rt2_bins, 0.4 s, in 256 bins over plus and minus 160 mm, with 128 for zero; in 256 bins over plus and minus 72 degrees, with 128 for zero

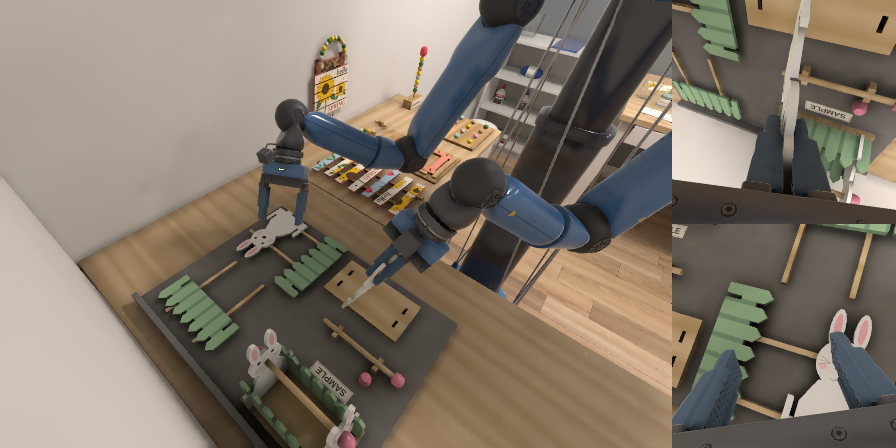R 515 -443 923, 51 27 -82, 40 -91 -5, 78. L 547 -165 979, 43 -35 -83, 19 94 -30, 10. Base. Camera 877 -34 1438, -58 -40 -70, -61 79 5

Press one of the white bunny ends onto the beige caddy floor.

0 106 91 97 117 145 88 44 99 165 116 152 119 140 254 128 128 128
